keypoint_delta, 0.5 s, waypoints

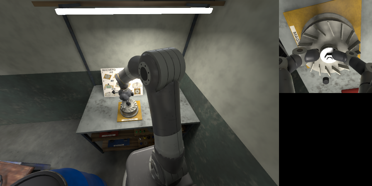R -110 638 506, 0 100 1, 16 -1 99, 23, tips 0 -23 157, 30 124 157, 0 23 161, -30 122 159. Camera 751, 0 70 71, 100 0 0

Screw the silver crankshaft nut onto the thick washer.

R527500506500500499501500499t500500501i500499500m500499499r500503497
